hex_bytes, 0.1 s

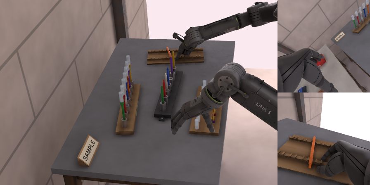R 86 1108 1917, -51 86 4, 25 10 96, 9, tips 12 25 104, 13 53 104, 6 38 56, -8 34 51, -18 33 45. L 80 812 1006, 0 100 0, 97 0 -22, 81, tips 13 10 103, 18 -89 104, 3 -90 105, -11 -90 102, -24 -88 86. Base. Camera 1929, -5 56 83, 100 9 0

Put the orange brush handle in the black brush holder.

82A7F97B07FA7FE7EBDDA8008008007FE8128028008008008008008008027FC815800800800800800800000800800800800800800800800800800800800800800800800800800
